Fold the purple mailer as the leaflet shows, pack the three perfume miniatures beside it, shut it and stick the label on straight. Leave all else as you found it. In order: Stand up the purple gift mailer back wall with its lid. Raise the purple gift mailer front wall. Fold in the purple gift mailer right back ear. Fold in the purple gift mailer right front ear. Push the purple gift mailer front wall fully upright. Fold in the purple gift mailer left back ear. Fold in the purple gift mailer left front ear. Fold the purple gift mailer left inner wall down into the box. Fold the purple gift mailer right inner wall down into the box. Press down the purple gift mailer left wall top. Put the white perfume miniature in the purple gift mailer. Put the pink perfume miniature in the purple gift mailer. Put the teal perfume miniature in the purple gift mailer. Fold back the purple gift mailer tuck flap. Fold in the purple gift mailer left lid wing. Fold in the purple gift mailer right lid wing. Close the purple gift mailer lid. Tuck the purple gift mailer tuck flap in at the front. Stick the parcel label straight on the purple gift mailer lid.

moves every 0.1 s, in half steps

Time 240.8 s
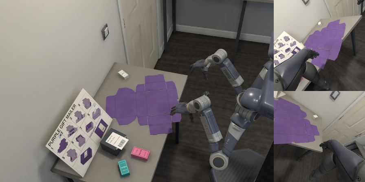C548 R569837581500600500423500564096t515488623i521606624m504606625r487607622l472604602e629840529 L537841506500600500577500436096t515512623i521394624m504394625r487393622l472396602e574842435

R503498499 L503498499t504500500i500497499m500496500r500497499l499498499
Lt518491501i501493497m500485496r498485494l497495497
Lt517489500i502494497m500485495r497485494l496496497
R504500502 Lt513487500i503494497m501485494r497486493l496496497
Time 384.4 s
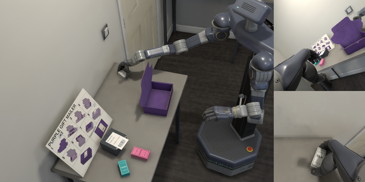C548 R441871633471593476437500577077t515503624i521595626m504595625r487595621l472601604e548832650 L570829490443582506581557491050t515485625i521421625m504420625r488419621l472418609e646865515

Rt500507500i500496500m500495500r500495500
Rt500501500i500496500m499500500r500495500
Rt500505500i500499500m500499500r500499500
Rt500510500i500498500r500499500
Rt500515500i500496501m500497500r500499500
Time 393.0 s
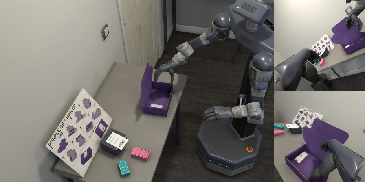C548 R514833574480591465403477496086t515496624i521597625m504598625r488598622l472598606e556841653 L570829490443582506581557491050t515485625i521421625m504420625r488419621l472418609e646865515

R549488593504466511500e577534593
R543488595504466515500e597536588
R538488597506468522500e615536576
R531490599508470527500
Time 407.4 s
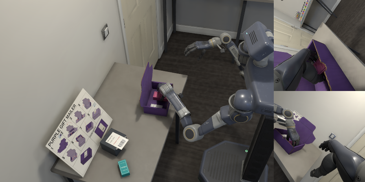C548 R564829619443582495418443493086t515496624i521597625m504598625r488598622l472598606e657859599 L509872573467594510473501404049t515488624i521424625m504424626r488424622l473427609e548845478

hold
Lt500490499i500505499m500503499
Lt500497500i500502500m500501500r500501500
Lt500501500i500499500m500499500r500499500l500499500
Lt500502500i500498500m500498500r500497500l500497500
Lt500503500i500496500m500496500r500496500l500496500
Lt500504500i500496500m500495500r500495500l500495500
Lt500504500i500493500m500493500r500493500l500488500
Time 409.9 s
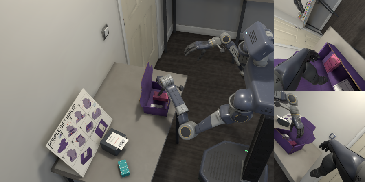C548 R564829619443582494418443493086t515496624i521597625m504598625r488598622l472598606e657860599 L507848564463593508475498403078t515500625i521406626m504407626r488407622l472405607e541837474

L471498391499490513500t500513498l500492496e520524428
L470498395499490513500i500495499r500493500l500494497e523520432
L468498399499488513500r500495500
L468496399498486510500
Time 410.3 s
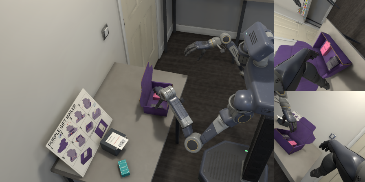C548 R564828618443582495418443493086t515496624i521597625m504598625r488598622l472598606e657860599 L500847541454589505483496401096t515512623i521395624m504394626r487395622l472397603e548843459

L465496400498486510500
L461498400499488508500
L457502403498488505500
L455502404496486505500
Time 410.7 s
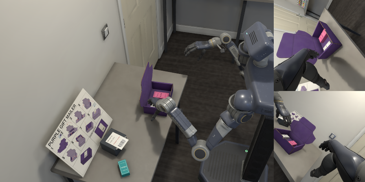C548 R564829618443582495418443493086t515496624i521597625m504598625r488598622l472598606e657860599 L492847522449586500492495400096t515512623i521394624m504394626r487393622l472396603e554846450

L451504407497486503500e513496464
L449508408497488501500e508492466
L447510407498488499500e504490471
L444510408497488497500
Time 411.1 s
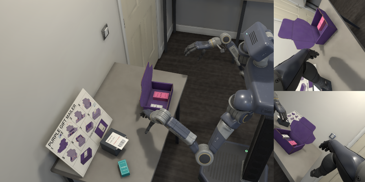C548 R564829618443582495418443493086t515496624i521597625m504598625r488598622l472598606e657860600 L480849499448585492503493400096t515512623i521394624m504394626r487393622l472396603e557845443

L443510410497488497500
L443510410500488496500
L445510411501486494500
L446508409501486494500
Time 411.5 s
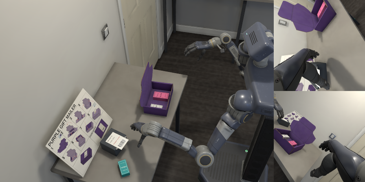C548 R564828618443582495418443493086t515496624i521597625m504598625r488598622l472598606e657860600 L469851481452587488510492401096t515512623i521394624m504394626r487393622l472396603e555841439

L444508408503488493500
L444508408506486492500
L445506411507486490500e471448487
L446502413509484489500e463436490
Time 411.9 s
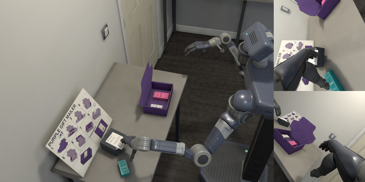C548 R564828618443582495418443493086t515496624i521597625m504598625r488598622l472598606e657860600 L455854458461591487521495402096t515512623i521394624m504394626r487393622l472396603e549831436

L449498417514484489500
L468498444510488491500
L490498478
L502500496500498500500
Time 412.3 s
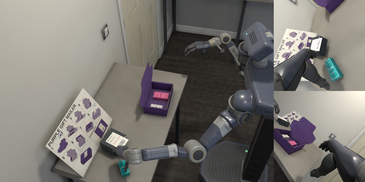C548 R564829618443582495418443493086t515496624i521597625m504598625r488598622l472598606e657860599 L448854446467594490529500404096t515512623i521394624m504394626r487393622l472396603e543821436

hold
L502500501500500500500
L504520500
L506548501
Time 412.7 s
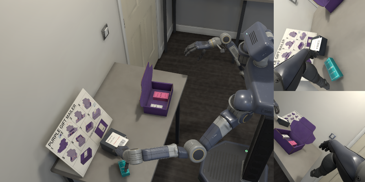C548 R564828618443582495418443493086t515496624i521597625m504598625r488598622l472598606e657860599 L448856446467594490529500404096t515512623i521394624m504394626r487393622l472396603e543821436

L506562501500502500500
L504558502
L504552502
L504546502
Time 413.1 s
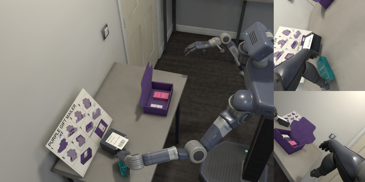C548 R564828618443582495418443493086t515496624i521597625m504598625r488598622l472598606e657860599 L449869446467594491528500404096t515512623i521394624m504394626r487393622l472396603e544826438

L504530502
hold
L503500499
hold
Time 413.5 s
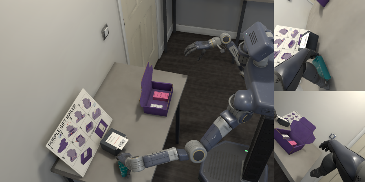C548 R564828618443582495418443493086t515496624i521597625m504598625r488598622l472598606e657860599 L449873446467594490528500404096t515513623i521394624m504394626r487393622l472396603e544827439

Li500503501m500501500r500502500l500501501
Li500509501m500504499r500505500l500504502
hold
Li500506500m500505500r500504500l500501501
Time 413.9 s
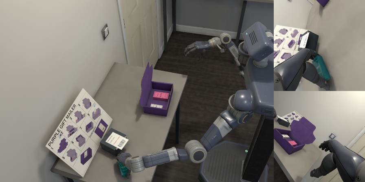C548 R564828618443582495418443493086t515496624i521597625m504598625r488598622l472598606e657860599 L449873446467594490528500404096t515513623i521402625m504398625r488397622l473400604e544827439

Li500505500m500506500r500504500
Li500506500m500506500r500504500l500501501
Li500501500m500505500r500504500l500504502
Lm500506500r500504500l500504502
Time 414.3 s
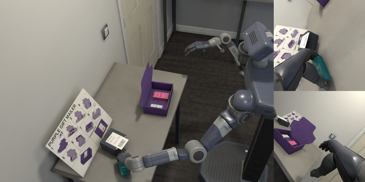C548 R564828618443582495418443493086t515496624i521597625m504598625r488598622l472598606e657860599 L449873446467594491528500404093t515514622i521406625m504404625r488402622l472401605e544827439

Lm500506500r500504500
Lt500498501i500502500m501500500r500506500l500504502
Lt500493502i500504500m501500500r500507500l500506502
Lt500488503i500506500m500501500
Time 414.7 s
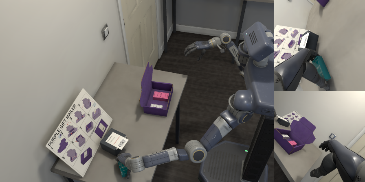C548 R564828618443582495418443493086t515496624i521597625m504598625r488598622l472598606e657860599 L449873446467594491528500404093t515514622i521406625m504406625r488407622l472406607e544827439

Lt500486504i500507501m500503500r500501500l500503501
L504476502m500504500r500501500
L504448502t500487503i500510501m500507500r500502500l500504501
L521440518495500498500
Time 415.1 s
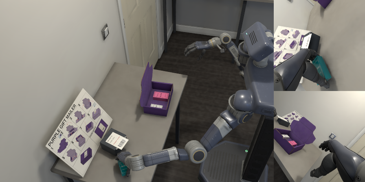C548 R564828618443582495418443493086t515496624i521597625m504598625r488598622l472598606e657860599 L449868446467594491528500404088t515510624i521407625m504407625r487407622l472411609e544826438

L544450543489502495500t499488503i500511500e522522484
L562466564486500492500
L571474572486496492500
L573476578490492493500
